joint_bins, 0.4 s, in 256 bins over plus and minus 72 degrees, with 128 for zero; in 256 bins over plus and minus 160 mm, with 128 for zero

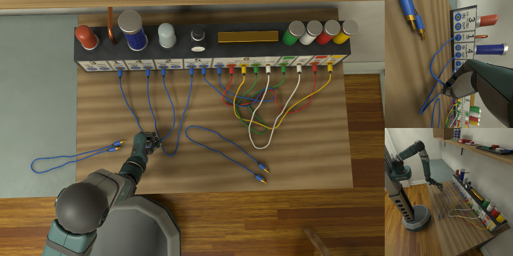R joints 26 54 127 -57 -54, 503 -235 61, 20 -64 -74, 97 25 5, 0, tips 15 38 125, 17 52 126, 6 45 63. Torso joints 784. Base. Camera 385 -340 1276, 13 -1 -99, -3 -100 1

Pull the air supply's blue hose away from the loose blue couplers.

130 134 124 127 128 1 127 115 130 126 143 132 128 127 133 128 128 128 128
